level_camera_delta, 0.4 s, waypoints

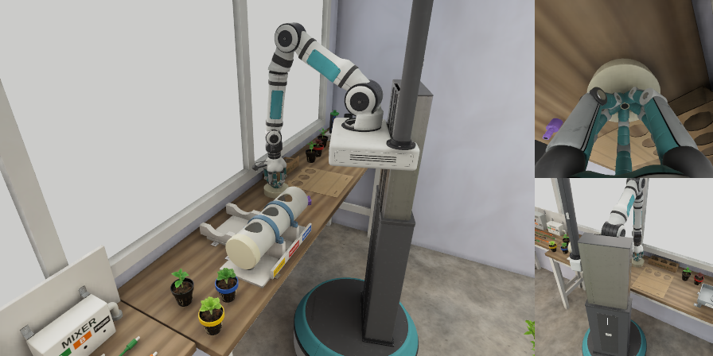R 21 740 1425, 4 100 6, 51 -7 86, 9, tips 0 -10 144, 11 -4 145, 9 10 146, -8 11 146, -11 -4 145. Base. Camera 785, -1 44 90, 100 3 0

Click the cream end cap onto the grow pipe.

R501465500495500503533t500530473i460514455m471463451r529462450l540514455
